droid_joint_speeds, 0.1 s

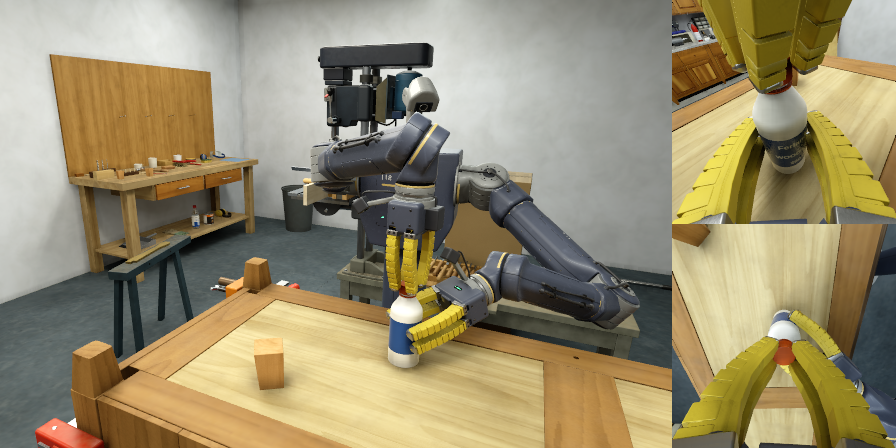R joints 102 -14 -83 35 -132 127 107, 697 130 1204, 1 0 -100, -98 22 -1, 14. L joints 51 43 -46 109 -130 46 -8, 701 126 1117, 64 -70 -31, -74 -68 -1, 51. Camera 1377 244 1502, -90 -33 -27, -35 94 2

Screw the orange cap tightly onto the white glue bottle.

[0.01, -0.08, -0.01, -0.20, -0.07, 0.11, 0.62, 0.97, 0.01, 0.00, -0.01, 0.00, 0.00, 0.00, 0.00, 0.64]
